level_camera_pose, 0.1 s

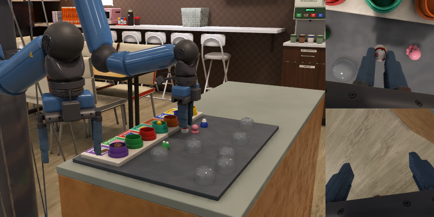R -188 287 701, 0 100 0, 93 0 38, 94. L 71 358 1113, 1 100 0, 55 0 84, 19. Base. Camera 1226, 0 27 96, 100 1 0
R453572425500600500593500538094 L518589528501600500555500584019 B500500500

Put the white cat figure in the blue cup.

L517583539500600500555500584018
